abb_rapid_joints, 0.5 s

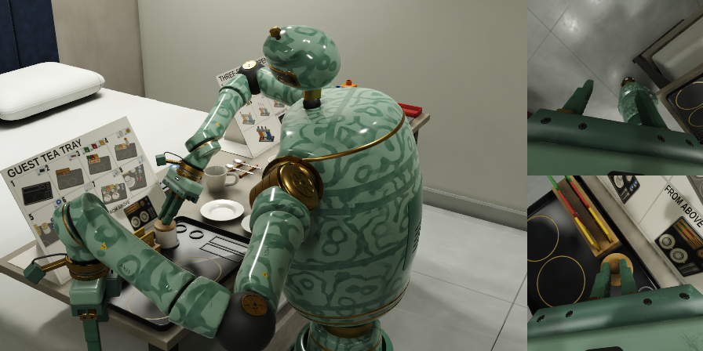R joints 108 32 -114 120 -137 51 37, 486 -26 83, 34 45 -83, 80 -60 1, 15. L joints -34 75 68 113 149 -148 93, 329 532 197, 0 0 -100, 38 -93 0, 70. Torso joints 243. Base. Camera -199 1261 903, 28 -85 -44, -95 -31 0
T_ROB_R: MoveAbsJ [108.5,32.3,-114.2,119.7,-136.9,50.5,36.8], vmax, fine, tool0;
T_ROB_R: g_MoveTo 15.4;
T_ROB_L: MoveAbsJ [-34.4,74.7,68.2,113.5,149.0,-148.5,92.9], vmax, fine, tool0;
T_ROB_L: g_MoveTo 69.9;
Set_torso [242.7];
Set_base [0.0,0.0,0.0];

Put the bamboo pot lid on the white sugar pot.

T_ROB_R: MoveAbsJ [108.0,32.3,-114.3,119.5,-137.4,50.5,36.9], vmax, fine, tool0;
T_ROB_R: g_MoveTo 28.4;
